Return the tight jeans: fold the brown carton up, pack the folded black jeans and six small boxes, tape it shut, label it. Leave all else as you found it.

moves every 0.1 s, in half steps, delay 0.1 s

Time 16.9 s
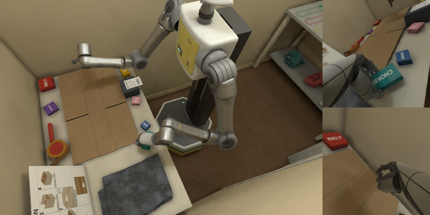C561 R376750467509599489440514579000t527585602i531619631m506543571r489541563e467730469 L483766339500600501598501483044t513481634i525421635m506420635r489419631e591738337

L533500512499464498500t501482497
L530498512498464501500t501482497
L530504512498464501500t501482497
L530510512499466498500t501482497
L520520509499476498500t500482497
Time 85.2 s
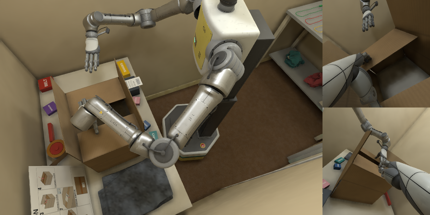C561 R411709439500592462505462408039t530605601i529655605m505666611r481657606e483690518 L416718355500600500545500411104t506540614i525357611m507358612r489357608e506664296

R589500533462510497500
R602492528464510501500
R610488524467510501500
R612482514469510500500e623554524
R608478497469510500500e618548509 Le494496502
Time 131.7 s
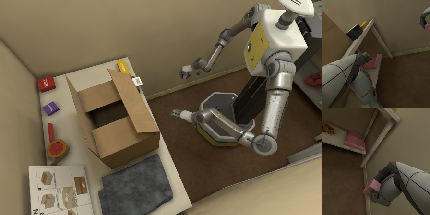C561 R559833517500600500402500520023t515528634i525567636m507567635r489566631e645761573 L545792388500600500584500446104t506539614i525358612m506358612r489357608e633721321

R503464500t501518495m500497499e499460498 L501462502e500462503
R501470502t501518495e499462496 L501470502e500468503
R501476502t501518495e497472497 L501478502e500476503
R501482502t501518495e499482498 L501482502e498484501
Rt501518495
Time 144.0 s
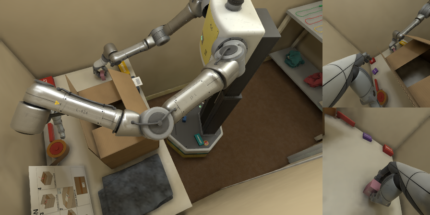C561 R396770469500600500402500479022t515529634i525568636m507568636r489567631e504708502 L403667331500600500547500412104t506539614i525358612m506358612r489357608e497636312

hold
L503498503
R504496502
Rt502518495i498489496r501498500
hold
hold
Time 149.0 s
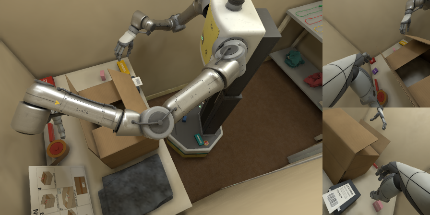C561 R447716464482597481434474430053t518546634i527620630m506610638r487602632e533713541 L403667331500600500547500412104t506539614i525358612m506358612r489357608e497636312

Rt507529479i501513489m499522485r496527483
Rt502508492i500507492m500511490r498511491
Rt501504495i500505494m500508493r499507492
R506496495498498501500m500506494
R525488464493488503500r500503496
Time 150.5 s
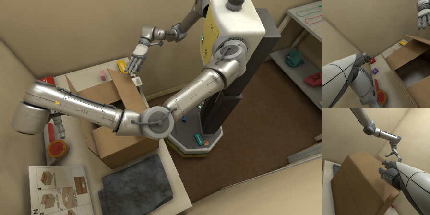C561 R473705420484583447471444422038t530604601i529655605m505663614r481654609e535721525 L403667331500600500547500412104t506539614i525358612m506358612r489357608e497636312

R525510397487482506500r500503496
R519516394487484506500
R515518401488488504500
R509510438493492503500
R505502481e498502481
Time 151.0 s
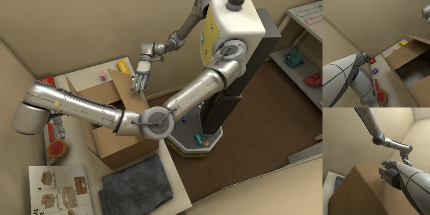C561 R479708392489576436487435425038t530604601i529655605m505662614r481653609e531724507 L403667331500600500547500412104t506539614i525358612m506358612r489357608e497636312

Re503502495
hold
hold
hold
hold
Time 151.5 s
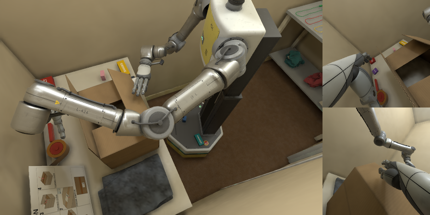C561 R479708389489575434489433426038t530604601i529655605m505662614r481653609e531725505 L403667331500600500547500412104t506539614i525358612m506358612r489357608e497636312

hold
R501498502
hold
hold
R480504501516500497500
R460508499532500495500e415460494
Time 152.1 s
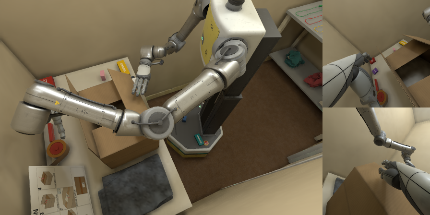C561 R479709389490576435488435425038t530604601i529655605m505662614r481653609e531725505 L403667331500600500547500412104t506539614i525358612m506358612r489357608e497636312

R452512498538500493500e395444500
R456516500539502494500e406444492
R466522502539500494500r499503497
R473526501539500494500r498502497
R480530504539500494500r498502497
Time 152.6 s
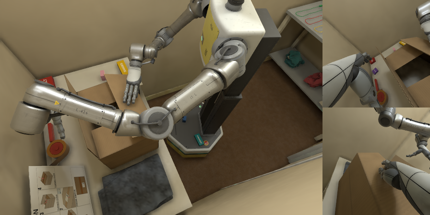C561 R467714389495594465486465408038t530604601i529655605m505663614r483656606e509712503 L403667331500600500547500412104t506539614i525358612m506358612r489357608e497636312

R485530504536502494500r498501497
R493526503526500497500m499502497r499500499
R498520501514500499500m498502498r500499501
R501512502
R503508503504502499500t500500501m497501497
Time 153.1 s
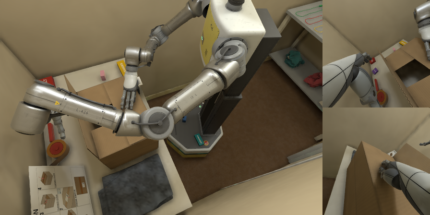C561 R464721391498599486485486402038t531606598i529655605m506667610r481657604e500705498 L403667331500600500547500412104t506539614i525358612m506358612r489357608e497636312

Rm497501498
Rm497500499
Rt499495506m497499499 L503506503
R503506500t499496505m497499499 L507540505
R503508500t499495506m497501497 L511578507
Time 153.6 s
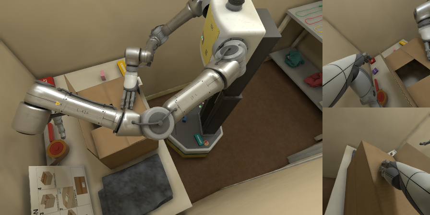C561 R464721391498599486484486402036t531608597i529655605m506667609r481656605e500705498 L403669331500600500547500412104t506539614i525358612m506358612r489357608e497637312

Rt498494508m497501496 L519586510e521548485
R503508500504500499500m497502495 L528572516e526540479
Rt498493509m498502494 L539540520
Rt498493508m501499501 L545512523
Rt498492510m502499503 L547500523
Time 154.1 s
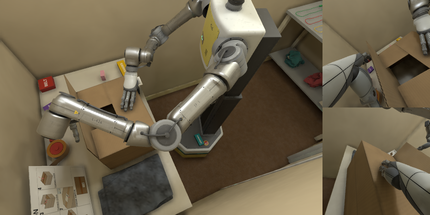C561 R464721391498599486484486402037t532609596i529655604m502669603r481656605e500705498 L410686334500600500547500412104t506539614i525358612m506358612r489357608e504647306

R503506500t497489512m502499503 L549502525
Rt497488513m501497504 L549506525
L545510523
Rt498491511m500499502 L528508516
Rt497491511 L512504508
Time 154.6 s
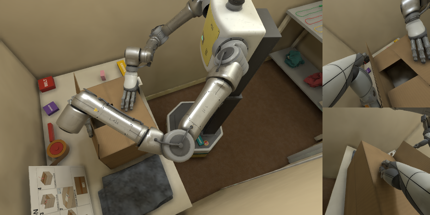C561 R465721391498599486485486402037t531607597i529655604m505667608r481656605e500705498 L421688340500600500548500412104t506539614i520357611m506358612r489357608e514650298

Rt497491512m500499502 L504500505i506500501
Rm500498503 Li506501501
Rt497489513 L507502505i507501501
L520508512i508501501
Rt497488513m500499500 L535518521
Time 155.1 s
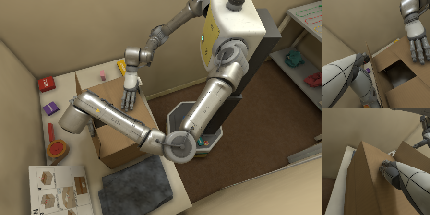C561 R465721390498599486485485402036t531608597i529655604m505667609r481656605e500705498 L422688340500600501549500413104t506539614i521357611m506358612r489357608e516650297

Rt497488513m500499501 L542526523i509501501
Rt496485516 L539528520i509501501
Rm500497503 L525520515i509502502
Rt496484516 Li509502502
Rt496484516
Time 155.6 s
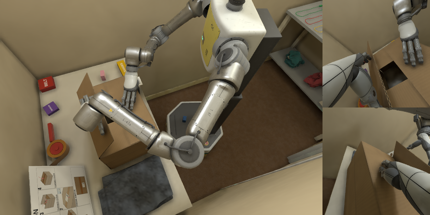C561 R465721390498599485485485402037t531607598i529655604m505666610r481656605e500705498 L430693344500600501548501413104t506539614i524357611m506358612r489357608e522653293

Rt496485515
Rt495482519m500498503 L505504503i507502502
Rt495481519 L519518510
Rt496484517m500498502 L532536518i506503502
Rt495480519 L536550519e518514493
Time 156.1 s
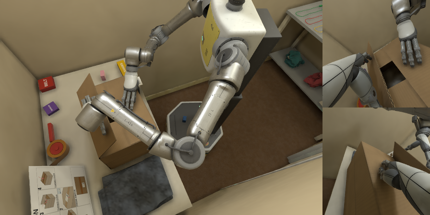C561 R465721390498599485485485402039t531604599i529655604m504665611r481656605e500705498 L432696345500600501549501413104t506539614i526357612m506358612r489357608e523653293

Rt496486515 L531550516
Rt497488514 L519534510i504503502
Rt497490512m501498502
Rt497491511
Rt498491511 Li503503502
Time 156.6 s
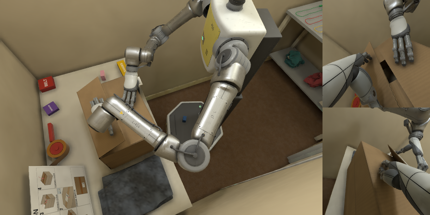C561 R465721390498599486485485402038t531605598i529655604m505665610r481656605e500705498 L437704348500600501548501412104t506539614i527357611m506358612r489357608e528656291

Rt498492510m500497504 L503506503497502500500
Rt498493509 L508520504493502498500i502503502
Rt497491511m500497504 L514534501491502495500
Rt498492510m500498503 L516526495482498491500i501504503
Rt498493509m500497503 L518508488477492488500
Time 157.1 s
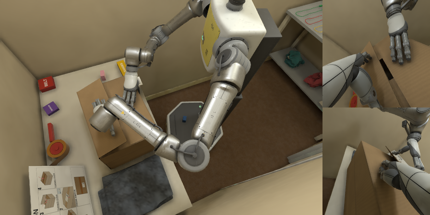C561 R465721390498599486485486402038t531606598i529655604m505666610r481656605e500705498 L439708348502600497548497412104t506539614i527355610m506358612r489357608e528657291

Rt498494508 L526502487484482490500i500506505
Rt498495507m499498503 L531504488492472496500i499506505
Rt499496506m499496504 L537508488496466498500i499507505
Rt499496506m499496505 L538510487496464498500i498507505
Rt499497504m499495505 L540512488497464497500i498507505
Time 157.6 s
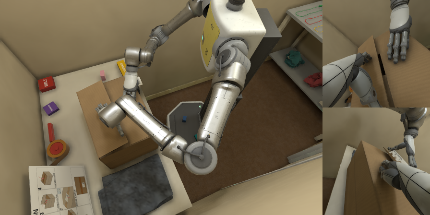C561 R465721391498599486484486402037t531607597i529655604m505667609r481656605e500705498 L447708345508599491566487426104t506539614i527356611m506357612r489357608e533654288

Rt499498503 L537512488499464498500i498507505m501500501
Rt500499502 L533514486501468502500
Rm498495506 L530520483502476506500
Rt500499501m498494507 L524530478506486511500
Rt500499502 L518536478510496515500
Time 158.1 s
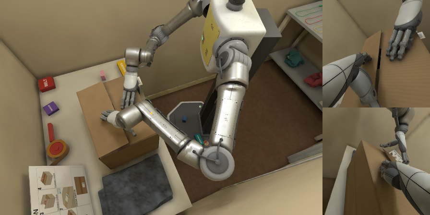C561 R465721391498599486484486402036t532608596i529655604m505668608r481656605e500705498 L455712341506600496584493447104t506539614i525359612m507356612r489357608e546653283

Rt500498502m498493508 L510526484506500511500
L505512493i499504503m499502501
Rt500499501m498493508
Rt500500501 Li499503503m499502501
R499500506t500501500 Li499503502
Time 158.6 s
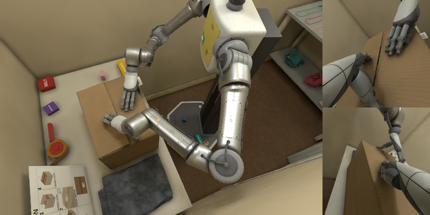C561 R465721391498599486484486402036t532608595i529655604m505667608r481656605e500705498 L456715339499600501585501447104t506539614i525359613m507357612r489357608e553653282

R487474526m499492508 Li499502502m500502501
R471444547504504499500t499498503
R453430556506512498500t499496505 Li499502501
R439434552506520498500m501504496 Lm500502501
R431440548506526498500m501506494
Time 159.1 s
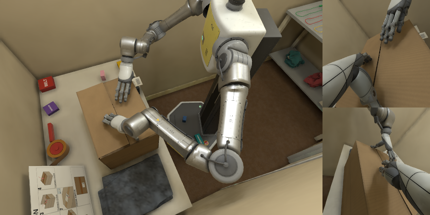C561 R457711400498599489479489403034t531606599i529655604m504660616r481656605e495700502 L456715339499600500585501447104t506540614i525359613m506357612r489357608e553653282

R427442546507528497500 Li500501500
R425442548507528497500
R428442548506526498500e470458501 Li500500501
R428444548506526498500 Li499500501m500503502
R428444548507528499500 Lt500499500
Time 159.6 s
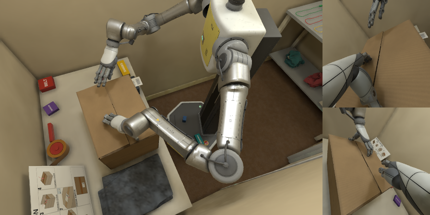C561 R437696413499600495455495411039t530605601i529655604m505665610r481656605e487689505 L456715339500600500585500447104t506540614i525359613m507357612r489357608e553653282

R427442546507528499500 Li499500500
R433446544506526501500
R459466528503516500500
Lm499503502
Lt500501500i500500499
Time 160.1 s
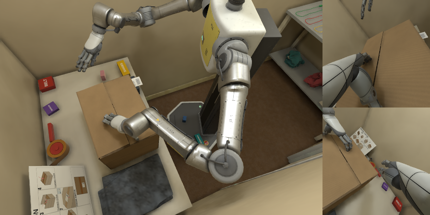C561 R421684422501600499438500422039t530605601i529655604m505665610r481656605e480677505 L456715339500600500585500447104t506539615i524358612m507357612r489357608e553653282

Lt500501500
Lt500500501
Lt500500499m500503503
Lt500500499
R503500503
hold
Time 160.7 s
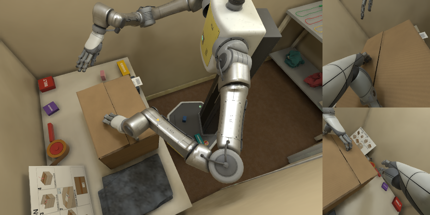C561 R421684422500600500438500422039t530605601i529655604m505665610r481656605e480677505 L456715339499600500585501447104t506539614i524358611m507357612r489357608e553653282

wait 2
Rt500499501i500493508m500499501 L502506499m499503502
Rt499495504i498454525m500478517r501490510
Rt497484509i495406508m500417523r503445526
Rt495474509i494402461m501384483r507397503
R501498502t496476505i497439441m501407444r507399450
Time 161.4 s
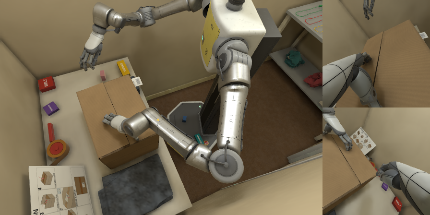C561 R421684422500600500438500422000t528594609i526594627m505609636r483621628e480677505 L456715339499600500585501447104t506539614i524358611m507357612r489357608e553653282

Rt498486500i497455443m501460442r505441437
Rt498491503i498468448r502487459
Rt498494507i498475455
Rt498494509r500501494
Rt499501511i498485493m499500508r499501509
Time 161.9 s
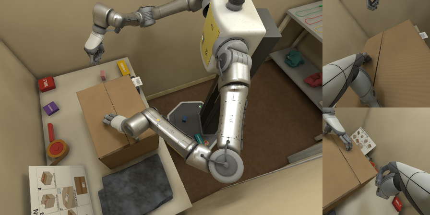C561 R421684422500600500438500422000t526575599i525567612m506542575r490539568e480677505 L456715339499600500585501447104t506539614i524358611m507357612r489357608e553653282

Rt497491517i499493503m499502511r498501510 Lm499504501
Rt493471525m499503511r497501510
Rt493469524i503493503m500504511r498503511
Rt493469522i501496503m501505511r499503511
Rt493468521i500500503m501506511r500504510
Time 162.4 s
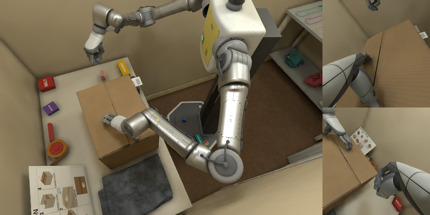C561 R421684422500600500438500422000t524567608i524567623m505545590r487541582e480677505 L456715339500600500585500447104t506539614i524358611m506357611r489357608e553653282

Rt494471516i500501503m500507511r501506510 Lm499503503
Rt497486504i500502503m500508510r501506510
Rt497485503i500503504m500509510r501507510
Rt497485502i500504503m501510510r500508510
Rt497485502i500504503m500511509r500509509
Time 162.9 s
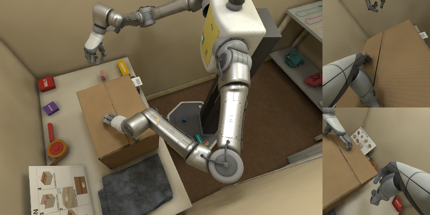C561 R421684422500600500438500422015t516532628i524570629m505557607r488550598e480677505 L456715339500600500585500447104t506539614i524358611m506357612r489357608e553653282

Rt498487501i501505503m500509508r498510509
Rt499492501i501505503m500506506r501510508
Rt497484502i501505503m500491502r501492501
Rt498490502i500505502m500503505r501503505
Rt501507502i500505502m500505506r500507506
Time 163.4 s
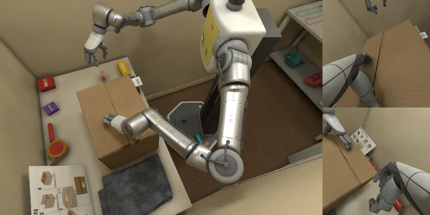C561 R421684422500600500438500422043t512511631i525578634m506563618r489557609e480677505 L456715339499600500585501447104t506539614i524358611m506357612r489357608e553653282

Rt502512502m500510507r499512508
Rt501508502m500506505r500507506
Rm500505505r500504505
Rm500504504r500504504
Rm501504504r500504504 Lm500503503
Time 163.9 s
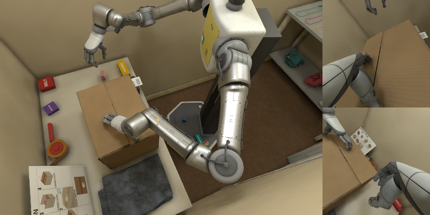C561 R421684422500600500438500422044t513518634i525583635m506574627r489569620e480677505 L456715339499600500585501447104t506539614i524358611m506357612r489357608e553653282

Rm501504504r500504504
Rm500504504r500504504
Rm500504504r500504504
Rm500504503r500504504
Rr500505503 Lm499503502
Rr500505503
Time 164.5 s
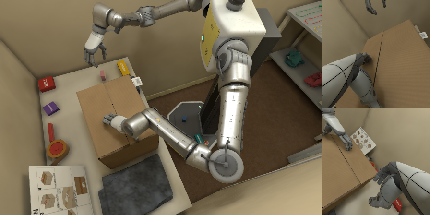C561 R421684422500600500438500422047t513518634i525583635m506582634r489577627e480677505 L456715339499600500585501447104t506539614i524358611m507357613r489357608e553653282

Rr500505503
Lm499503501
hold
hold
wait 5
R463510502500508500500
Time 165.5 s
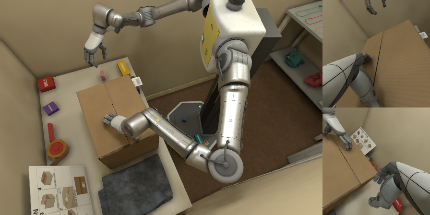C561 R421684422500600500438500422048t513518634i525583635m507583635r489583631e480677505 L456715339500600500585500447104t506539614i524358611m506357612r489357608e553653282

R423524503500514500500
R406528504500516500500
R406528504501518502500
R409528505500518503500
R409528505500518503500
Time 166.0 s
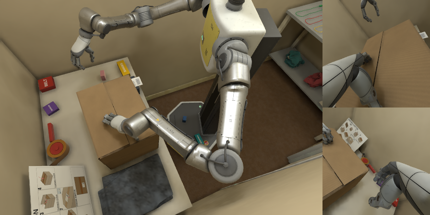C561 R401691423502600500428501430048t513518634i525583635m507583635r489583631e477672498 L456715339500600500585500447104t506539614i524358611m506357612r489357608e553653282

R407526506500518503500 Lm500503503
R413524504499516506500
R446514503499510506500
hold
R500498503500502503500 Lm499503502
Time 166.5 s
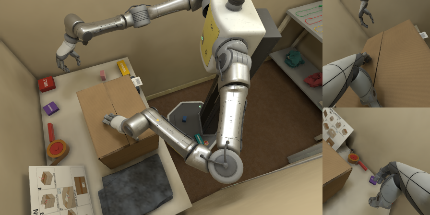C561 R381697423501600500421501439048t513518634i525583635m507583635r489583631e474662485 L456715339500600500585500447104t506539614i524358611m507357612r489357608e553653282

hold
hold
Lt500501500
hold
R504496502
hold
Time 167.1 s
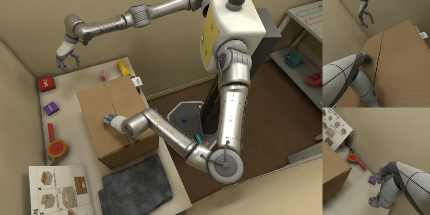C561 R381697424500600500420500440048t513518634i525583635m507583635r489583631e474663485 L456715339500600500585500447104t506539615i524358611m506357613r489357608e553653282

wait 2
R503498503
R504498505 L501504502m500503501 B500500501
R503498507 L500504503
R505498509500502500500 L499504506 B501500503
R506498513 L499504508 B502500504
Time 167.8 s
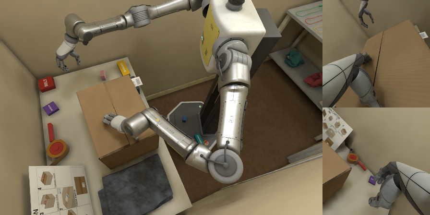C561 R381697424500600500420500440048t513518634i525583635m507583635r489583631e474663485 L456715339500600500585500447104t506539615i524358611m507357612r489357608e553653282

R504498515 L498506510500502500500t500501499 B502500504
R502498519500502500500 L496506511 B501500505
R505498522 L496504511500502500500m499502502 B501500506
R507500525500504500500 L497504513 B502500507
R506498526 L495504517499504498500 B503500508
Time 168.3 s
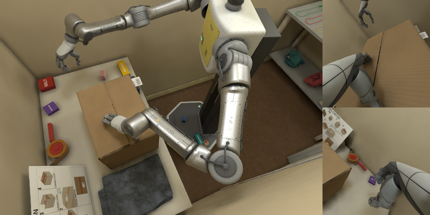C561 R381697424500600500420500440048t513518634i525583635m507583635r489583631e472665487 L456715339499600500585501447104t506540614i524358611m506357612r489357608e554655282

R506498529500504500500 L494504518m499503503 B503500509
R507500531500504500500 L492504519500502500500 B503500509
R508500532500504500500 L494504521500504500500 B503500510
R508498535500504500500 L492504522500504500500m500501502 B503500511
R507498538500506500500 L490504523502504499500 B504500512
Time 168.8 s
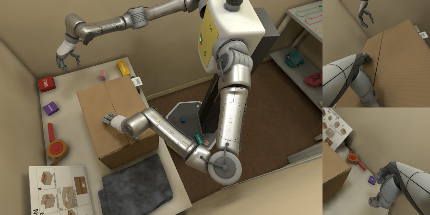C561 R381697424500600500420500440048t513518634i525583635m507583635r489583631e470668489 L456715339499600500585500447104t506540614i524358611m506358613r489357608e554658282

R507498541500506500500 L490506526500504497500m500501501 B504500513
R507500543 L489506527499506498500 B504500514
R508500545499506498500 L490504529500506500500 B504500514
R509498546499506498500 L490504532500506500500m500501500 B505500515
R509500549500506500500 L488504533500506500500 B505500516
